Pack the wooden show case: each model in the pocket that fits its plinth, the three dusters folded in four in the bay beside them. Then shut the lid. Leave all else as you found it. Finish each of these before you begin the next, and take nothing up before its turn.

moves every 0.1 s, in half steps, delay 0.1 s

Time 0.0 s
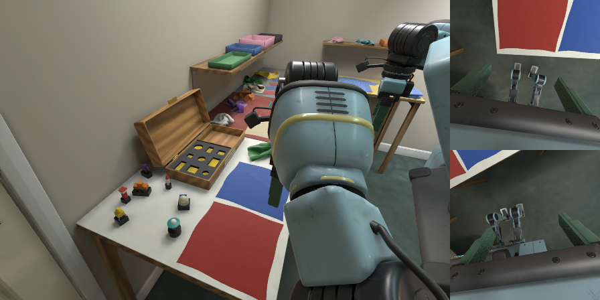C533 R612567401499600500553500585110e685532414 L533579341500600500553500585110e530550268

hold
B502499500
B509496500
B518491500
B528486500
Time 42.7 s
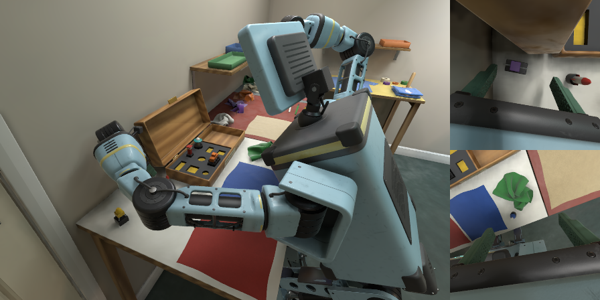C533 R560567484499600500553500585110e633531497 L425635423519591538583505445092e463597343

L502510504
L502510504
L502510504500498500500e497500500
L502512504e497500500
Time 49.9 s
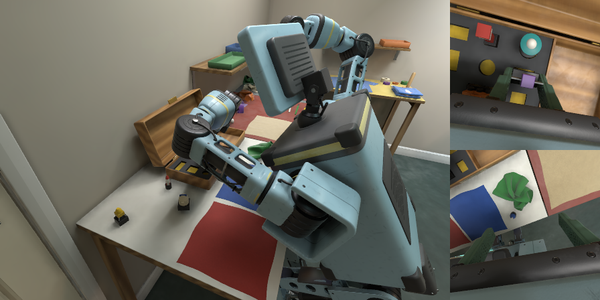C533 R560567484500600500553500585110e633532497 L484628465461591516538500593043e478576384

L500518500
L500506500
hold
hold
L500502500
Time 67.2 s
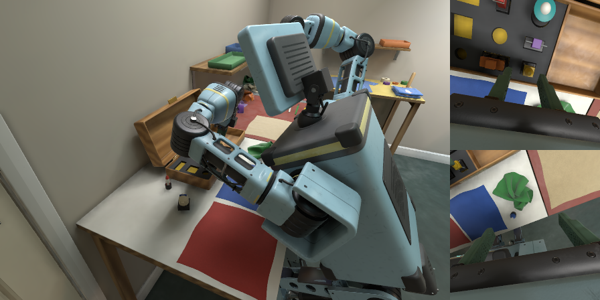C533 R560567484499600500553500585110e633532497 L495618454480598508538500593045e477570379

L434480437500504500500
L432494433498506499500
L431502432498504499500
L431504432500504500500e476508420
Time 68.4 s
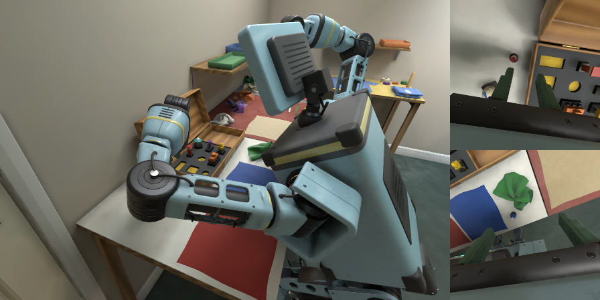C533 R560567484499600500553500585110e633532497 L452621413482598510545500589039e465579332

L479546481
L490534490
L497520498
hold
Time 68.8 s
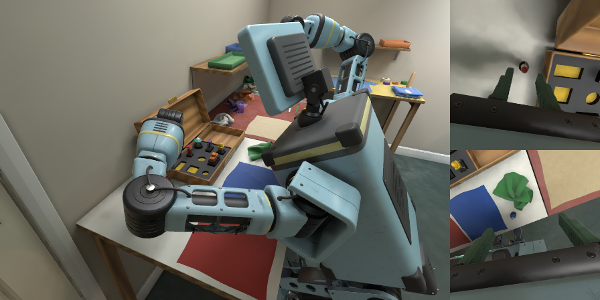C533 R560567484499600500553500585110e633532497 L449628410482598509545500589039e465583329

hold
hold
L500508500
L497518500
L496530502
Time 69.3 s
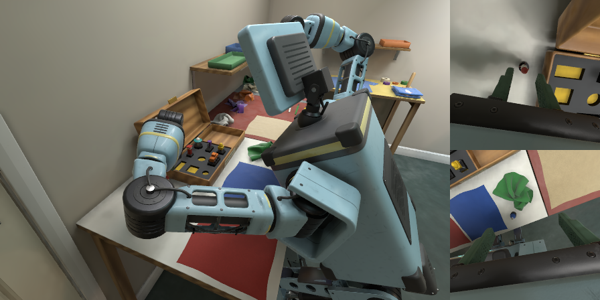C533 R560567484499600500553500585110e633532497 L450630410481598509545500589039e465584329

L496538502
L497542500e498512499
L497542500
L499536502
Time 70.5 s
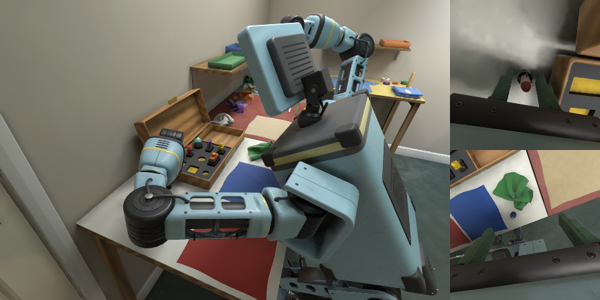C533 R560567484499600500553500585110e633532497 L448645411482598509545500589038e464590329

hold
hold
hold
L500500500500500500495
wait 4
L500482500
L500460500
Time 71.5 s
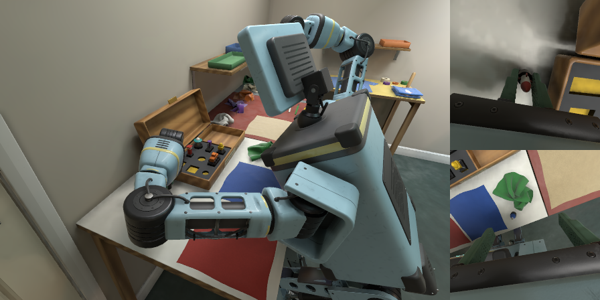C533 R560567484499600500553500585110e633532497 L448644410482598509545500589023e464589329

L503434502
L510422502e504460505
L528422509500498500500
L545432517
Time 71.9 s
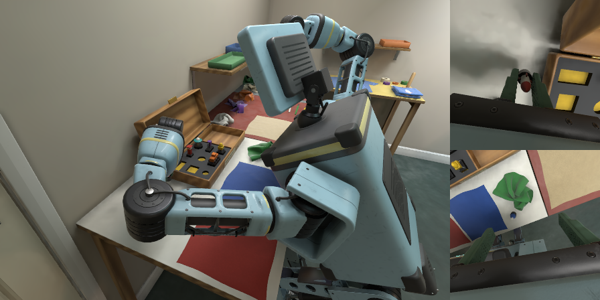C533 R560567484499600500553500585110e633532497 L450630411481598509545500589023e465582330

L563454522500496500500
L577470527500494500500
L583482528500492500500
L583488531500492500500e505472542
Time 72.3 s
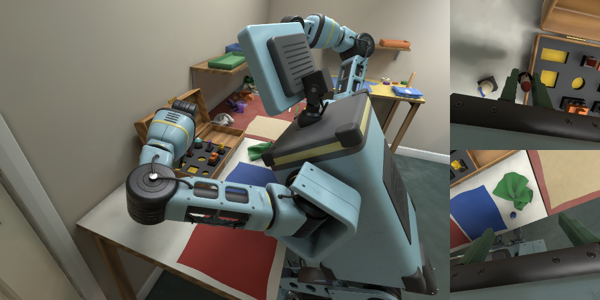C533 R560567484500600500553500585110e633532497 L464621416481598509542500591023e465577337

L581498530501494498500
L575510528501494498500
L557532520
L532548513
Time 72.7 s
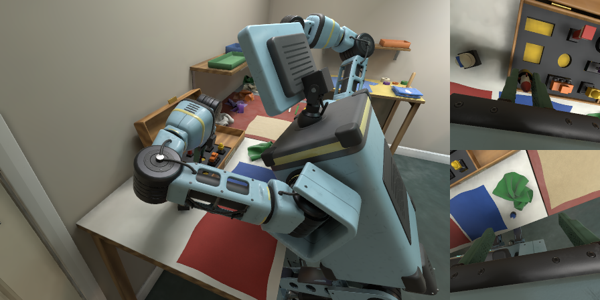C533 R560567484499600500553500585110e633532497 L481622422480598508537499593023e466575346

L514546505500500500500
L503534502
L500518500
hold
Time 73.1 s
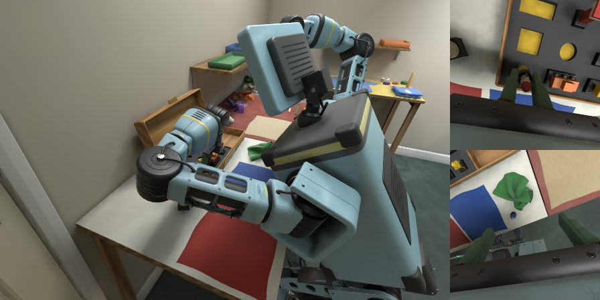C533 R560567484499600500553500585110e633532497 L484630423480598508537500593023e465578347

hold
L500500500
hold
L500504500
L500510497
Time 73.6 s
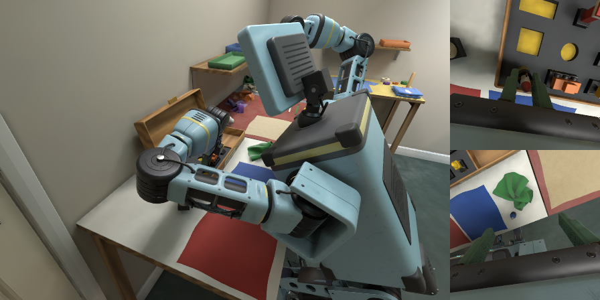C533 R560567484499600500553500585110e633532497 L484631423480598508537500593023e465579347

L500512497
L498510499
L498510499
L498510499
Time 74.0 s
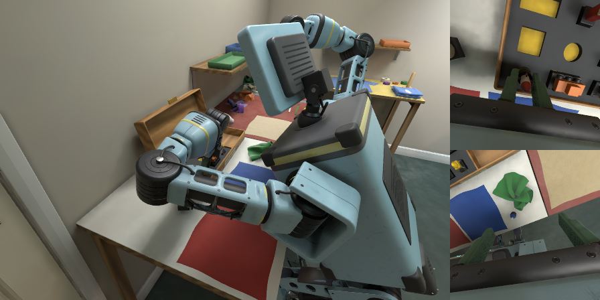C533 R560567484499600500553500585110e633532497 L483633423480598508537500593023e465580347

L500510500
L500510500
L500510500
L500510500
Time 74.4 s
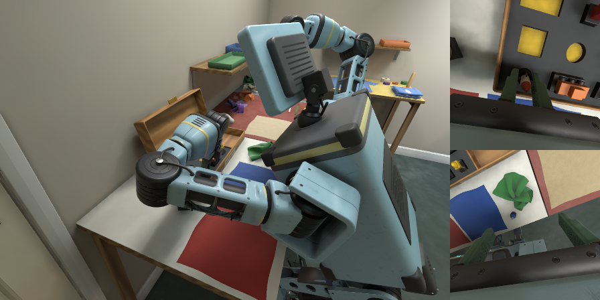C533 R560567484499600500553500585110e633532497 L483635423480598508537500593023e465581347

L500512500
L500510500
hold
hold
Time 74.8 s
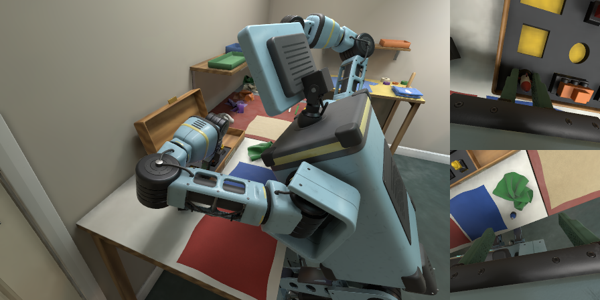C533 R560567484499600500553500585110e633532497 L483637423480598508537500593023e464582347

L500502500500500500513
hold
hold
hold
hold
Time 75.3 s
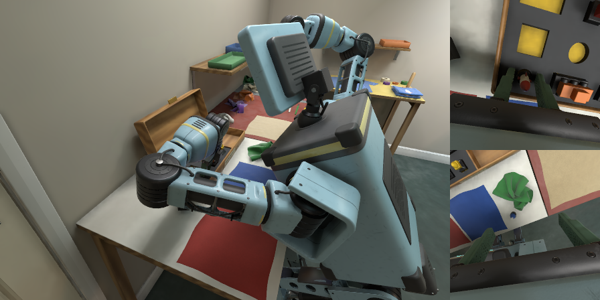C533 R560567484499600500553500585110e633532497 L483637423480598508537500593035e464582347

L500502500
L500496500
L501484498e504484498
L503468500
L506452499
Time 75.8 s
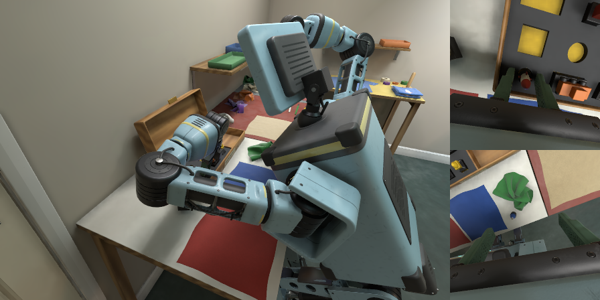C533 R560567484499600500553500585110e633531497 L484633423480598508537500593036e465579347

L507442497
L504436498
L504446498
L503470500
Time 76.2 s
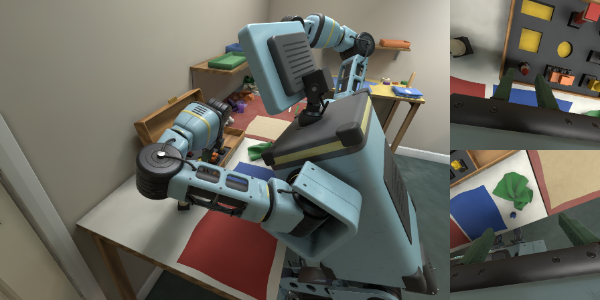C533 R560567484500600500553500585110e633531497 L485621422480598508537500593036e466574347

hold
L500500500
hold
L497498493500498500503
L489496478500494500500
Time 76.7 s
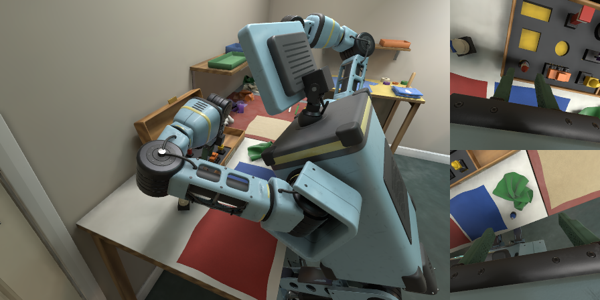C533 R560567484499600500553500585110e633531497 L485620422480598508537500593036e466573346

L479494461500490500504e499498456
L472496446500484500500e500500444
L469498437500478500506e501504435
L470502438498472499500e502506438
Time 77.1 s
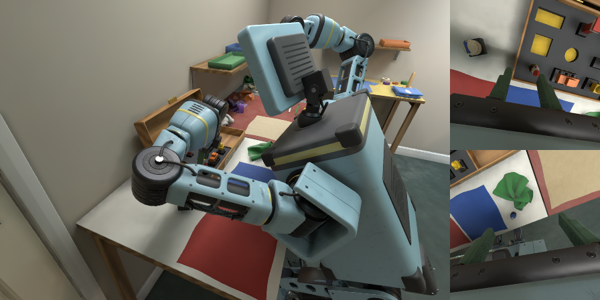C533 R560567484499600500553500585110e633532497 L480619413480598506528500596049e466573335

L472506442498468499506e503508446
L472506442498466499500e505510447
L471510441500468500505e507512444
L472518442500470500500e509512448
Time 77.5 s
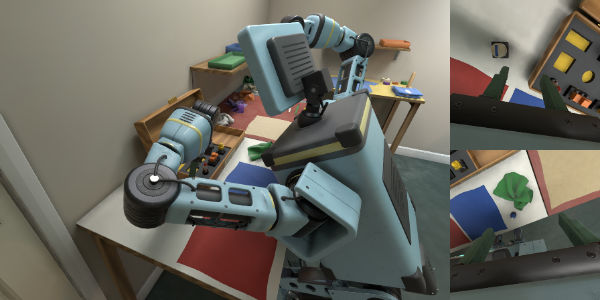C533 R560567484499600500553500585110e633532497 L474620400480598501505500600060e468576323

L475528448500478500500
L480542459
L485550470497496500500
L491544484
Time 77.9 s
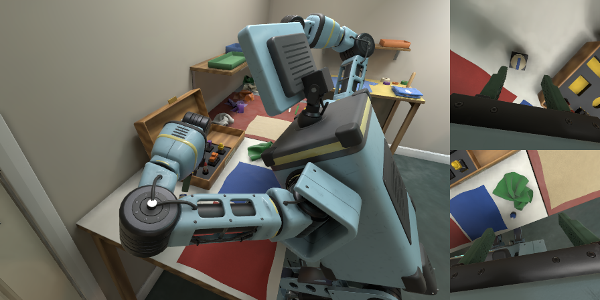C533 R560567484499600500553500585110e633532497 L469627390480598499492500600060e469581314

L497528493500500500500
L500514497
hold
hold
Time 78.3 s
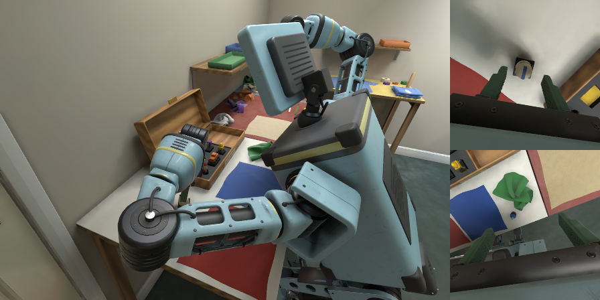C533 R560567484499600500553500585110e633532497 L468633388480598498491500600060e469583313

hold
L498508499
L496518499
L496530499
L496538499500502500500
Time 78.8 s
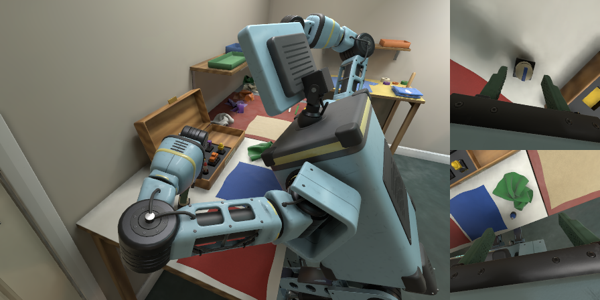C533 R560567484499600500553500585110e633532497 L468635388480598498491500600060e469585313

L497538498
L498532499
L498524499
L498516499
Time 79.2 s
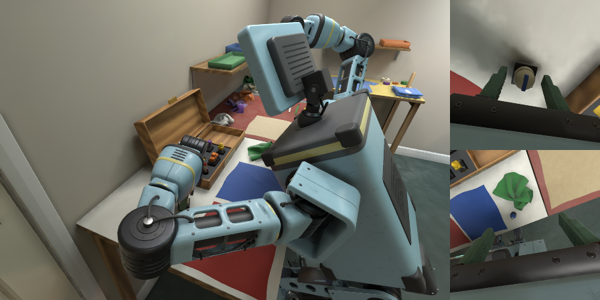C533 R560567484499600500553500585110e633532497 L467643388480598498492500600060e469588312

L500508500
hold
hold
L500500500500500500474
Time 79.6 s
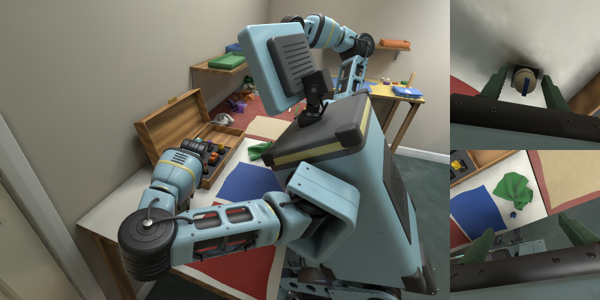C533 R560567484499600500553500585110e633532497 L467644388480598498492500600060e469588312

hold
hold
hold
hold
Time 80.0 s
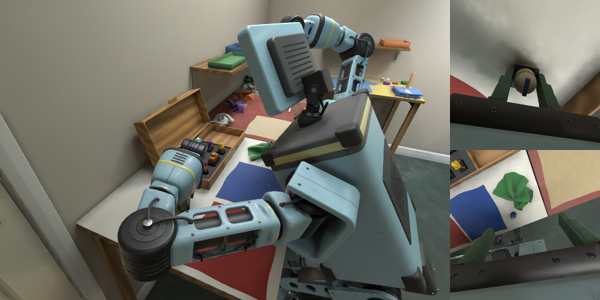C533 R560567484499600500553500585110e633532497 L467644388480598498492500600039e469588312

L500500500500500500494
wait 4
L500482500
L500460500e502478501
L502436501e505466503
L500420503e505460503
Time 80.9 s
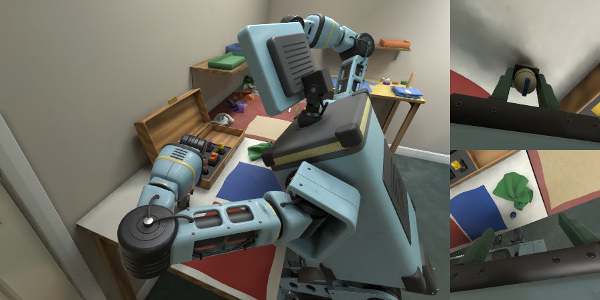C533 R560567484499600500553500585110e633532497 L467637388479598498492500600039e469584312

L494418515500502500500
L486426534500508500500
L478450556500518500500
L474470572499526502500
